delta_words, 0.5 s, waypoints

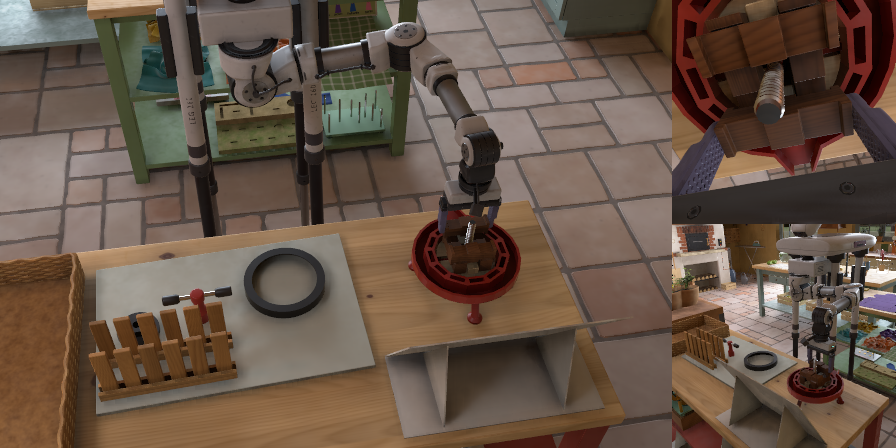R 293 1282 1161, -1 100 0, -99 -1 -16, 99. Base. Camera 1439, 0 74 67, 100 0 0

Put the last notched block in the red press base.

R right 1 down 11 near 6 tipaway 0 close 10 B500500500
